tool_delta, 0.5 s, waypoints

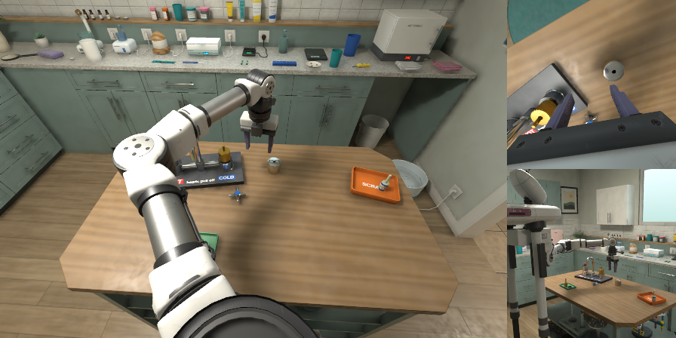R 18 494 587, 0 100 1, 97 0 -24, 66. Base. Head -4 46. Camera 1457, 0 72 70, 100 0 0

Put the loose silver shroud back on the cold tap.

R514554541500500500500 B500500500
